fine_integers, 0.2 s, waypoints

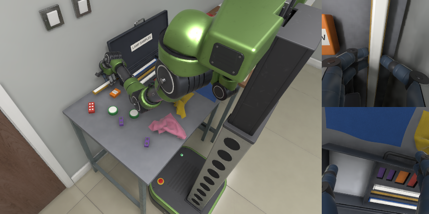R 363 -369 951, 0 0 -100, -34 94 0, 126, tips 0 -75 146, 12 74 147, -12 74 147. L 682 34 830, 5 0 -100, 100 -1 5, 17, tips 0 16 144, 12 -18 146, -12 -18 147. Base. Camera -123 614 1761, 36 -52 -77, -78 -62 5
36264,-36915,95066,5457,-30898,-63,12610,0,-7497,14553,1151,7374,14670,-1152,7373,14670,68238,3406,83030,22020,21907,537,1702,0,1612,14424,1152,-1799,14646,-1152,-1800,14678,0,0,0

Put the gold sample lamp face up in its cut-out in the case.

36261,-36913,95061,5459,-30909,-50,12610,0,-7483,14560,1152,7360,14675,-1151,7360,14675,67938,4564,84276,21889,22074,530,205,0,194,13854,1151,-574,14197,-1151,-478,14230,3,3,0
